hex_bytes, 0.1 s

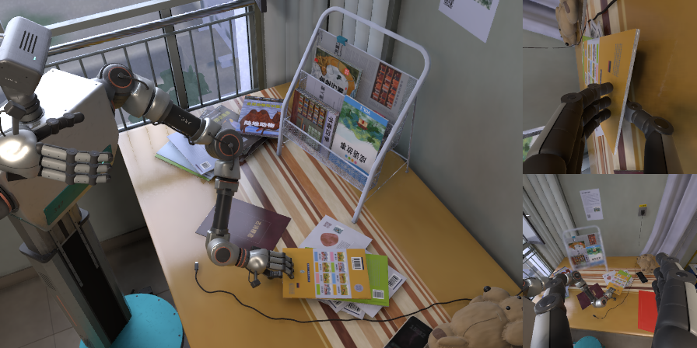R -327 587 648, 81 33 49, 51 3 -86, 126, tips 0 -75 145, 23 74 147, 0 74 147, -23 74 147. L 25 1399 899, 89 45 -2, -45 89 1, 9, tips 0 21 145, 23 -5 147, 0 -6 147, -23 -4 147. Base. Camera 1444, -3 72 69, 100 4 0

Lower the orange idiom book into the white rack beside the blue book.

8008008008008008000008008008008008008008008008008008008008007F87FF800800800FFF80076C7B98008517DE8008487DF8008507D9800800800
